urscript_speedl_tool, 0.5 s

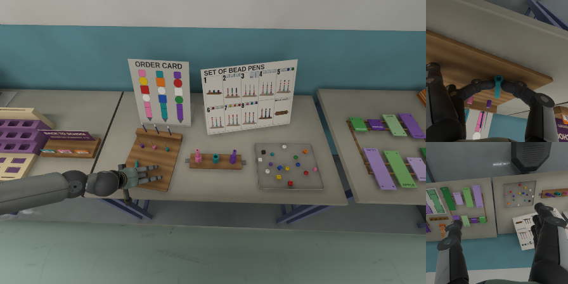R 512 227 253, 0 100 0, -100 0 4, 126, tips 0 -75 145, 23 74 147, 0 74 147, -23 74 147. L -323 751 289, 1 89 45, -99 9 -14, 9, tips 0 16 129, 23 -97 134, 0 -11 131, -23 -85 141. Base. Head 2 59. Camera 763, 0 85 52, 100 0 0

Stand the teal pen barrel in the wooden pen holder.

speedl(in_tool([0.000, 0.000, 0.000, 0.00, 0.00, 0.00]), a=5) # right
rq_move(0) # right
set_thumb([0.000, 0.000, 0.000]) # right
set_index([0.000, 0.000, 0.000]) # right
set_middle([0.000, 0.000, 0.000]) # right
set_ring([0.000, 0.000, 0.000]) # right
speedl(in_tool([-0.020, -0.008, -0.043, 0.02, 0.02, -0.05]), a=5) # left
rq_move(255) # left
set_thumb([0.000, 0.000, 0.000]) # left
set_index([0.000, 0.000, 0.000]) # left
set_middle([0.000, 0.000, 0.000]) # left
set_ring([0.000, 0.002, 0.002]) # left
set_base([0.000, 0.000, 0.000])
set_head([0.00, 0.00])
